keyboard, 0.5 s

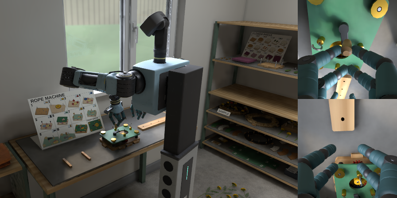R -42 696 1586, 0 100 0, 65 0 -76, 34, tips 19 -26 131, 19 25 131, -19 25 131, -19 -25 131. L -159 688 1458, 10 99 13, -78 0 62, 12, tips 19 13 131, 19 -16 131, -19 -5 128, -19 6 128. Base. Camera 820, 1 34 94, 100 -4 0

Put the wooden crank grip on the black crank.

R> x1 L> d5 w2 q1 x12
